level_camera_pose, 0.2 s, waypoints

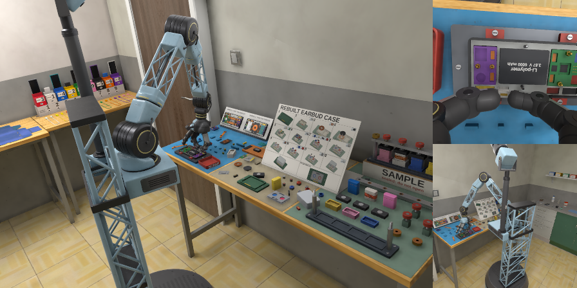R -190 813 1787, -17 98 -7, -62 -6 78, 8, tips 0 -18 158, 30 116 164, 0 14 160, -30 116 164. Camera 851, -5 41 91, 99 12 0
R452703697483598493438494578008t500500500i500500500m500500500r500500500

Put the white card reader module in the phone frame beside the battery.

R452704697483598493437494578005t500501499i500500499m500497499r500500499
